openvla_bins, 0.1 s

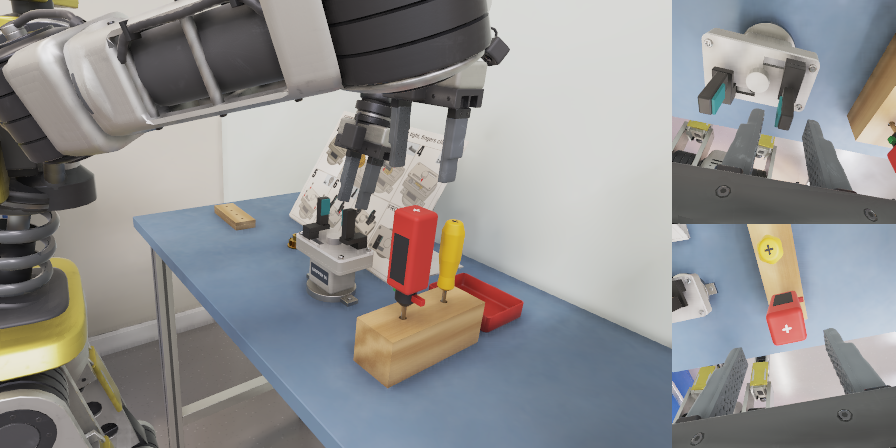R 103 -73 563, -6 93 35, 61 31 -73, 70. L 29 -42 759, -25 95 20, 60 31 -74, 36. Base. Camera 1256, 6 -94 -35

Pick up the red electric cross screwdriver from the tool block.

127 141 132 128 129 128 142 125 138 130 128 128 128 84 128 128 128
